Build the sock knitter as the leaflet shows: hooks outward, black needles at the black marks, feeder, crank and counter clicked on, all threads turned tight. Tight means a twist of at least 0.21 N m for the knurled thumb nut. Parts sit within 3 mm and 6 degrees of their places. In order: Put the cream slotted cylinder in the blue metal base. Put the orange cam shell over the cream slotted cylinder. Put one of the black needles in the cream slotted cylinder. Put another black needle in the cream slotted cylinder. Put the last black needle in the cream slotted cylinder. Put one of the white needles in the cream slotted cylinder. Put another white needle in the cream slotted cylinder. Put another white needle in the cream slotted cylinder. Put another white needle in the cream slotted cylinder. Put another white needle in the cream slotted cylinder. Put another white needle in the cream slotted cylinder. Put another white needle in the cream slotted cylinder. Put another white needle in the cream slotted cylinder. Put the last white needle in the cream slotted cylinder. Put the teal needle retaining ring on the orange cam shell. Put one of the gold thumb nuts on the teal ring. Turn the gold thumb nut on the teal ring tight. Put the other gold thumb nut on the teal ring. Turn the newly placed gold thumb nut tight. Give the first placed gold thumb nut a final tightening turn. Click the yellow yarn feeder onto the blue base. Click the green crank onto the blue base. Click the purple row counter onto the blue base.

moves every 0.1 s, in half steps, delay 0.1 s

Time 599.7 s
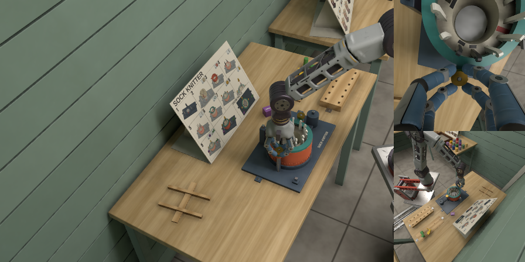C546 R545800507500600500596500474008t518488647i518512647m482511647r482490647e622682503

R500502500500546500500t500502499i500498499m500498499r500501499
R500500500500580500500t500507498i500493498m500494497r500504498
R501500502500608500500t500511496i500488495m500491495r500508496
R503500500500618500500t500511496
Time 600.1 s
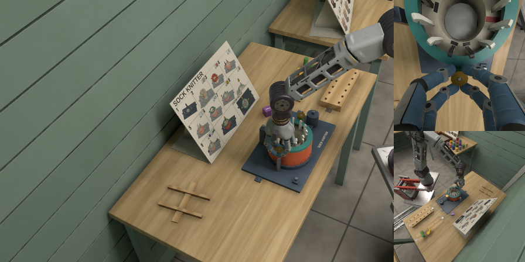C546 R545800507500600500584500445008t518488647i518511647m482508647r482492646e622682503

R500500500500618500500i500489495m500490495r500510495
R500500500500618500500t500508497i500489495m500488495r500511495
R500498500500618500500t500509496i500488494m500487494r500513494
R500498500500618500500
